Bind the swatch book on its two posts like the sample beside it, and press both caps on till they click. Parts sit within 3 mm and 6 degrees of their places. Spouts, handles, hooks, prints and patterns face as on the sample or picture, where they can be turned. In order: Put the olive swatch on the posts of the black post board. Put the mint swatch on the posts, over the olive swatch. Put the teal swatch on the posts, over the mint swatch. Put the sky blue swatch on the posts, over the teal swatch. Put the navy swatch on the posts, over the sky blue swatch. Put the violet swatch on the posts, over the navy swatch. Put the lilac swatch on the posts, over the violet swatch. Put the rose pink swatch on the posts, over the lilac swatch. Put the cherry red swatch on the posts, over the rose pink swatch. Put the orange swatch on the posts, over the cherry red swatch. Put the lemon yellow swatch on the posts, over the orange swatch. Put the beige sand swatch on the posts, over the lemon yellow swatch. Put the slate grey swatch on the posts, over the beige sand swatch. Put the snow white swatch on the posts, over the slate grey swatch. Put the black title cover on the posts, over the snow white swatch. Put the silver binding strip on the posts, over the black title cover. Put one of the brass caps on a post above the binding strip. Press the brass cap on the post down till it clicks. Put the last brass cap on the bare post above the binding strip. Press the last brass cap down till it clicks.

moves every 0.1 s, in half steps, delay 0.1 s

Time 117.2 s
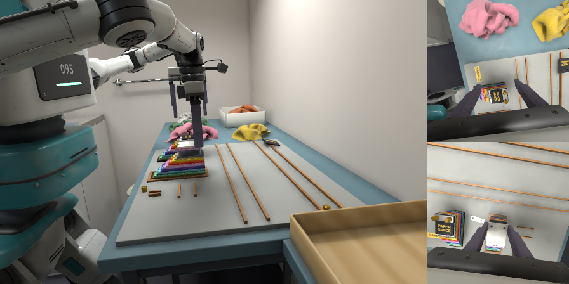C515 R486549429500600500509500400055e465476357 L476537486499600500600501508096e418482531

R500532500
R500522500
R500510500500500500513
hold
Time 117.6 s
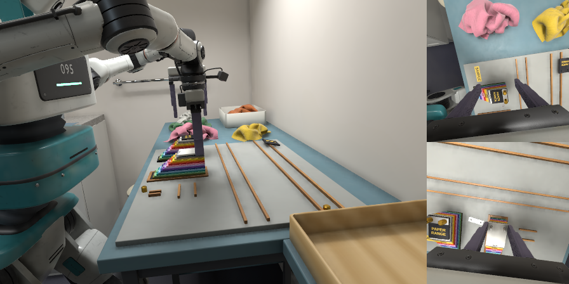C515 R486554429500600500508500400055e466478357 L476537486499600500600501508096e418482531

hold
R500500500
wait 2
R500472500 L524508503499514497482
R499442497500502500500 L552516504499532497500
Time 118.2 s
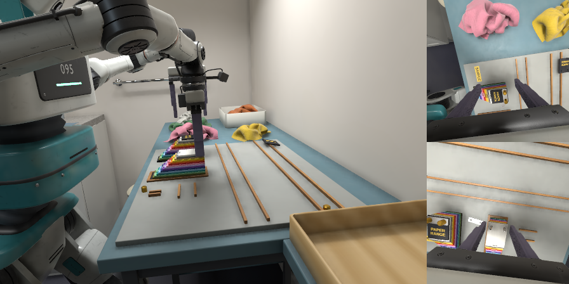C515 R486555429500600500508500400068e466479357 L476537486499600500600501508096e418482531

R498422477500508500500 L577522506500550496500
R493418451500516500500 L595528508502562494500
R488444419500526500500e497454418 L604530507502568494500
R484478395499534502500e496466394 L609532507502570494500
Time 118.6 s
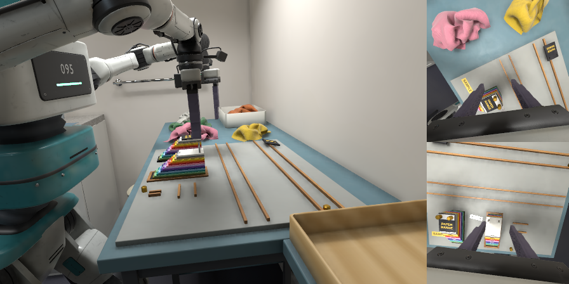C515 R485539424501600500502500400068e465470351 L492542488502600500596498473078e427480528

R482496382499538502500e493480384 L611534508504572493500
R481502381499540502500e484486383 L611534508504572493500
R481504381499540502500e476490385 L611532508505572492500
R481504381499538502500e466494386 L610532510504570490500
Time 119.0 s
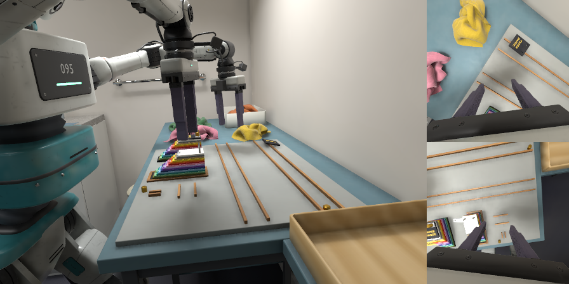C515 R481536399501600500474500403068e463464326 L516549490504600499568497427078e443480518

R482504379499538502500e458498391 L608530509505568492500
R482504379499540502500e449504394 L602530508507566493500
R481502381499540502500e443510400 L584524506504554493500
R482502387499536502500e439516409 L558516506503536495500
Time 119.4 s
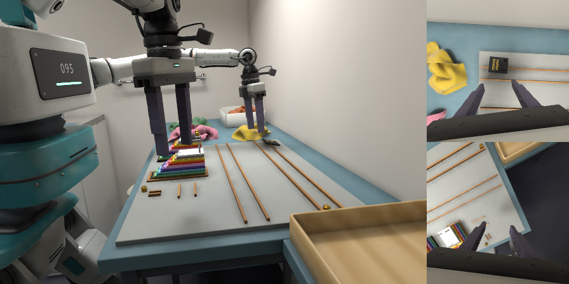C515 R477537373501600500447501415068e454464301 L540556492508600499521497402078e460485502

R485502408499530502500e447514431 L531506503503518495500
R490502434499522502500 L512502500502506497500
R495502466499512502500 L503500502
hold
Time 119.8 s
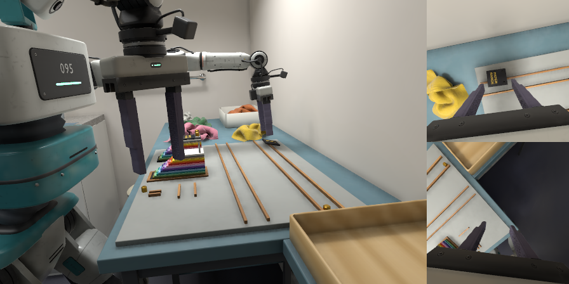C515 R474537352501600501429501430068e441467284 L547559492510599499504499400078e465489492

R500500500
hold
R500500500
hold
